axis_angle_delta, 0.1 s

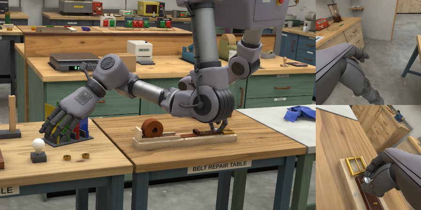R 299 -461 56, 0 0 -100, -99 -13 0, 16, tips 14 30 124, 22 61 125, 5 61 125, -12 43 56, -28 40 51. L 328 412 248, 48 9 -87, 17 -98 0, 96, tips 15 12 123, 26 -105 124, 5 -106 125, -16 -106 122, -40 -102 103. Base. Camera -664 1326 682, 56 -79 -26, -80 -59 6

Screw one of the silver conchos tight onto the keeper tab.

right position: -0.1 0.1 0.0; rotation: 0.75 0.54 -0.38 0.1; gripper: 0.1; thumb: 0.2 1.0 -0.2; index: 0.0 -0.4 -0.1; middle: 0.0 -0.6 -0.2; ring: 0.0 0.0 0.0; little: 0.0 0.0 0.0
left position: 0.0 0.0 0.0
base: 0.0 0.0 0.0
